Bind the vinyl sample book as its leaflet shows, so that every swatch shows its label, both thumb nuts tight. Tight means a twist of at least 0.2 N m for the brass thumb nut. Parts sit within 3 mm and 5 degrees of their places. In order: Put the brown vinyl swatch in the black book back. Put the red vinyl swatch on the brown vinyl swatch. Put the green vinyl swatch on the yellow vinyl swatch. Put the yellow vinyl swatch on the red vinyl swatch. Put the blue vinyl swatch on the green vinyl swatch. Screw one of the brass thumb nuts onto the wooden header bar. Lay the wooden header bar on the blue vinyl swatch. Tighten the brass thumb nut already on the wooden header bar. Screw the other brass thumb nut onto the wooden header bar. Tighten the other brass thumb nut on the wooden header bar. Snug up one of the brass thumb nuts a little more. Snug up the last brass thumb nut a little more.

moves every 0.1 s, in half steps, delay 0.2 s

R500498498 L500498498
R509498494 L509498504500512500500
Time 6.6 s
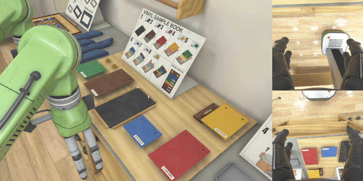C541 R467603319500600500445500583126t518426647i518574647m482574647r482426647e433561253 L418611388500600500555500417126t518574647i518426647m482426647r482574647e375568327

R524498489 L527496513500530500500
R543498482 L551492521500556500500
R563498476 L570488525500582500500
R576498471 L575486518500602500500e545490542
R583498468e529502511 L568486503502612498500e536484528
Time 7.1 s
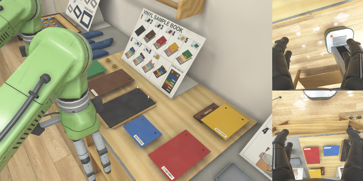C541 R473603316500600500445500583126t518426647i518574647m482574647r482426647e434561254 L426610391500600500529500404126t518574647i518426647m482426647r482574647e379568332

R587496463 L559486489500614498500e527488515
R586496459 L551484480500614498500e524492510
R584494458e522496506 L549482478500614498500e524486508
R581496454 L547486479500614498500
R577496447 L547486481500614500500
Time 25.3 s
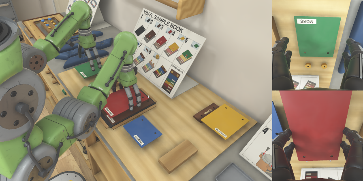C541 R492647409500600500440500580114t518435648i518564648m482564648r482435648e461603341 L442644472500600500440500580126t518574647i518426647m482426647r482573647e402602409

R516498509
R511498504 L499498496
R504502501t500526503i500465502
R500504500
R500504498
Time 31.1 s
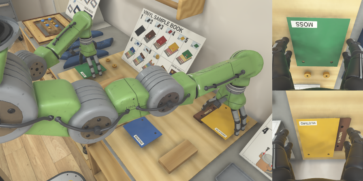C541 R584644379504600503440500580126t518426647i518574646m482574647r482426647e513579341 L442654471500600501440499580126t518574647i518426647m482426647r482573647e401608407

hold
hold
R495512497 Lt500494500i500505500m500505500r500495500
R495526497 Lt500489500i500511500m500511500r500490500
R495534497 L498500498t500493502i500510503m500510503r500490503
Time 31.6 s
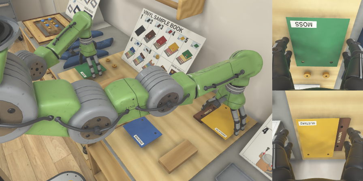C541 R584644379504600503440500580126t518426647i518574646m482574647r482426647e513579341 L442654471500600501440499580126t518574647i518426647m482426647r482573647e401608407

R498532498502500498500 Lt500501499i500499499m500499499r500501499
R498532498 Lt500494502i500512503m500512503r500488503
R496528499 Lt500481503i500530503m500530503r500470503
R498514498 Lt500469503i500548500m500548500r500452500
Lr500452500
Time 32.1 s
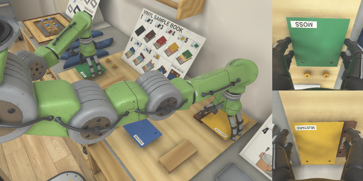C541 R584653379504600503440500580126t518426647i518574646m482574647r482426647e513583341 L442655471500600501440499580116t518566647i518434648m482434648r482566648e401608407

R498498498 Lt500470502
hold
Lt500471502i500545500m500545500r500454500
Lt500472502i500544500m500544500r500455500
Lt500473503i500542501m500542501r500457501
Lt500474502i500541501m500541501r500458501
Li500540501m500540501r500459501
Lt500475502i500539501m500539501r500460501
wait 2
Rt500506500i500494500m500494500r500505500 Lt500476503i500537502m500537502r500462502
Rt500511500i500489500m500489500r500511500
Rt500507502i500490503m500490503r500510503 Lt500477503
Rt500499499i500500499m500501499r500499499
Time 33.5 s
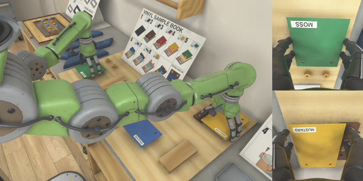C541 R584655379505600504440500580120t518432647i518568647m482568647r482432647e513583341 L442655471500600501440499580113t518565648i518436648m482436648r482565648e401608407

Rt500506502i500486503m500488503r500512503
Rt500519503i500468503m500469503r500531503
Rt500532503i500452500m500452500r500549500
R497494496
R495478497i500453499
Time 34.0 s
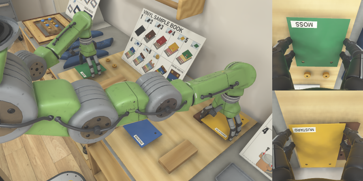C541 R584655379505600504440500580114t518434648i518564647m482564648r482434648e513583341 L442655471500600501440499580114t518565648i518436648m482436648r482565648e401608407

R490460500t500529502i500454499m500455500r500546500
R462456505t500528502i500456499m500457500r500545500
R429466510t500527502i500457500m500458500r500543500
R401480515t500526503i500459501m500460501r500542501
R389490517t500525502i500460500m500461501r500540501
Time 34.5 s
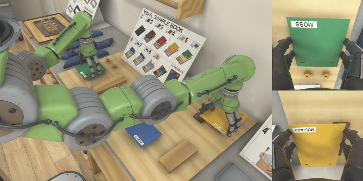C541 R577647380505600504440500580114t518435648i518564647m482564648r482435648e506588340 L442655471500600501440499580114t518565648i518436648m482436648r482565648e401608407

R381496519498500502500t500524502i500462501m500463501r500539501
R381498519t500523503r500538502
R382498521i500463502m500464502r500537502
R384498520t500522503i500464502m500465502r500536502
R382496521i500465502m500466502
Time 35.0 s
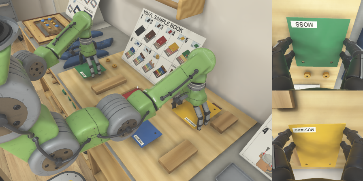C541 R551645384506600504440500580114t518434648i518564648m482564648r482435648e489599337 L442655471500600501440499580114t518565648i518436648m482436648r482565648e401608407

R381496519
R381496519
R382498521
R382498521
R383498518
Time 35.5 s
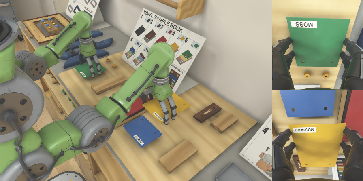C541 R518644390506600504440500580114t518434648i518564648m482564648r482435648e467606332 L442655471500600501440499580114t518565648i518436648m482436648r482565648e401608407

R383496518
R383498518
R390504519e462494483 Le500502500
R401512517e469498488
R423514513e478506492
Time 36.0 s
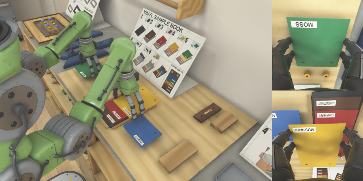C541 R489644395505600503440501580114t518434648i518564648m482564648r482435648e455607327 L441655471500600501440499580114t518565648i518436648m482436648r482565648e401608407

R444514507e487512494
R470506504e493504495
hold
hold
hold
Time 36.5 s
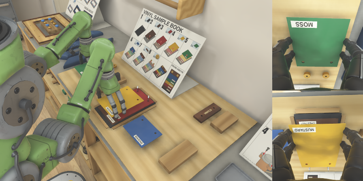C541 R476646397505600503440500580114t518434648i518564648m482564648r482435648e452608326 L441655471500600501440499580114t518565648i518436648m482436648r482565648e401609407

hold
hold
R502498498
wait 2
R500500498
hold
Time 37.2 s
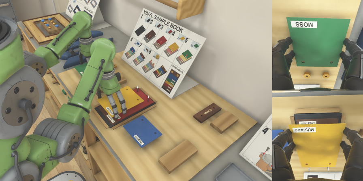C541 R477646397504600503440500580114t518434648i518564648m482564648r482435648e452608326 L441655471500600501440499580114t518565648i518436648m482436648r482565648e401609407

R502500500
R512498508
R524500518
R535500526
R540500529502500498500
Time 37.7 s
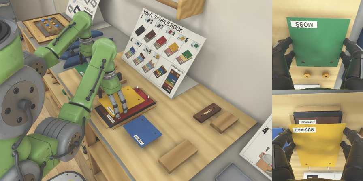C541 R479647399504600503440500580114t518434648i518564648m482564648r482435648e453608328 L441655471500600501440499580114t518565648i518436648m482436648r482565648e401609407

R536500528
R529500523
R521500514
R514498508
R504500501
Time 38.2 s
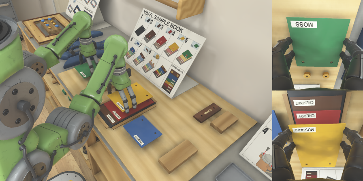C541 R488647406505600503440501580114t518434648i518564648m482564648r482435648e457607335 L441655471500600501440499580114t518565648i518436648m482436648r482565648e401609407

R500502498
R500506498
R500508498
R500508498
R500508498
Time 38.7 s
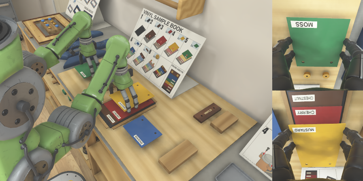C541 R488649407505600503440500580114t518434648i518564648m482564648r482435648e457608336 L441655471500600501440499580114t518565648i518436648m482436648r482565648e401609407

hold
hold
hold
R500510498
R500522498
R499526496
